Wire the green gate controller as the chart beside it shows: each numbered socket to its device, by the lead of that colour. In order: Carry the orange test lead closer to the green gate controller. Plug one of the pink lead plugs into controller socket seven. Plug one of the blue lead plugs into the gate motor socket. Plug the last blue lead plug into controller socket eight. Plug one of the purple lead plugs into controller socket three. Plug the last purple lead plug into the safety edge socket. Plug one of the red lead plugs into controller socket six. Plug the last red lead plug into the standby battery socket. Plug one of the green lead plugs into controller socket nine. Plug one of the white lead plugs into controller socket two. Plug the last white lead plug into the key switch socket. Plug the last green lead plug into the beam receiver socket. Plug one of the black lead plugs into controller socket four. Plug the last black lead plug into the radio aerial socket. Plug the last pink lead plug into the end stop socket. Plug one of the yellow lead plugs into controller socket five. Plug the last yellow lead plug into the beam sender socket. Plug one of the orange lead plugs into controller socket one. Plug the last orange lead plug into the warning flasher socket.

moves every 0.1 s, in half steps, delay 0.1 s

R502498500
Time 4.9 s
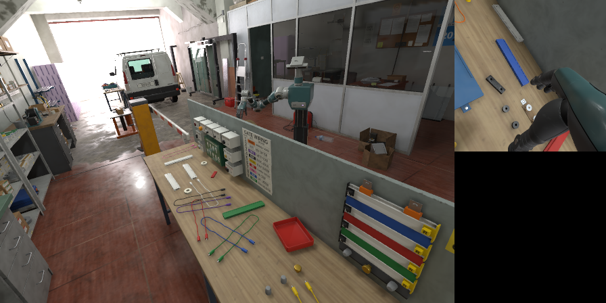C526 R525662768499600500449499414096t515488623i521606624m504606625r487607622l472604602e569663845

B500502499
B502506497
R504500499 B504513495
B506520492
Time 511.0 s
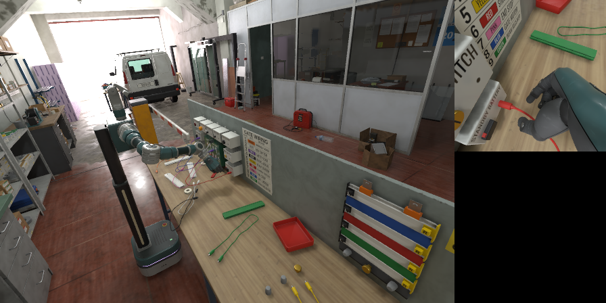C526 R472692578539582542550520415014t515526624i515567626m506544574r490541565l478540559e381626526

hold
hold
hold
R483474505504494499500t500499500i500501500
R469446508508486499500
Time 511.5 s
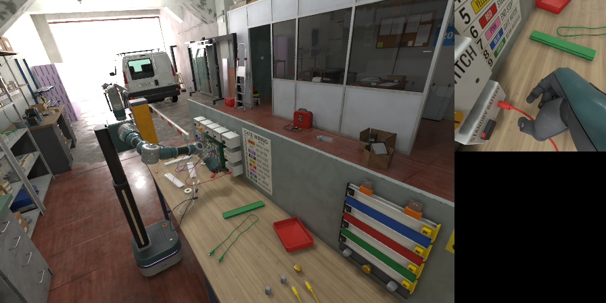C526 R472691578539582542550520416015t515526624i515567626m506544574r490540566l479539560e381626526

R453416508514480498500
R443398512518474499500
R440388515520472498500
R440388515520470498500
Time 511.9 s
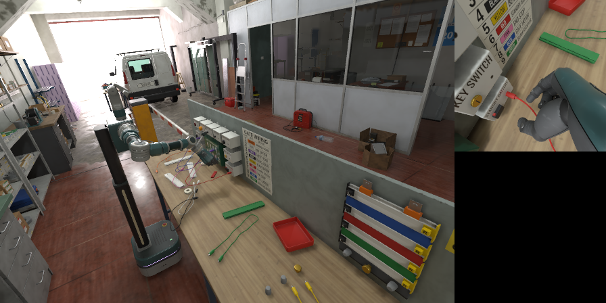C526 R462673581532576556562527427016t515525624i515568626m506544574r490540566l479539560e372617518

R441388513518472499500e429464468
R443386510518472499500e432474474
R443386508518472499500e435482477
R445384508520472496500
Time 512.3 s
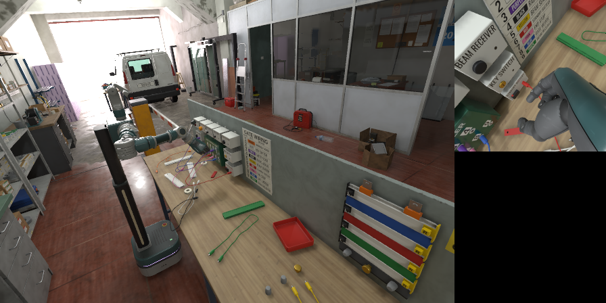C526 R449650583520568571575535444016t515525624i515568626m506544574r490540566l479539560e357609512

R444384506520474496500
R445384502520476496500
R447384501518476497500
R447384501518474497500
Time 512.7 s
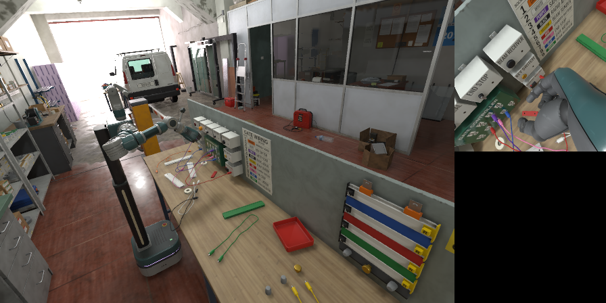C526 R437626584508557582584539464016t515525624i515568626m506544574r490540566l479539560e346606508

R449386499520474496500
R448386495521476494500e493520497
R448386493521478494500e508522501
R448386493522476496500
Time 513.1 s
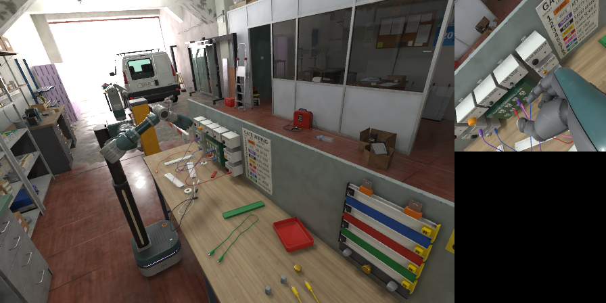C526 R426602584495546589590540484016t515525624i515568626m506544574r490540566l479539560e342609507

R448386493522476496500
R448388491522478496500
R447388489524478496500
R447390487526476497500
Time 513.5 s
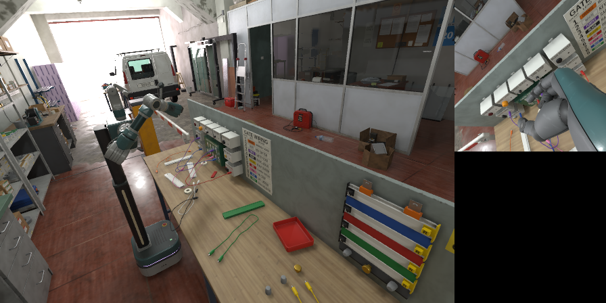C526 R415578581482532593592538505016t515525624i515568626m506544574r490540566l479539560e347612508

R447390485526476497500
R444392484526476499500
R442394482529476501500
R440396480531474501500
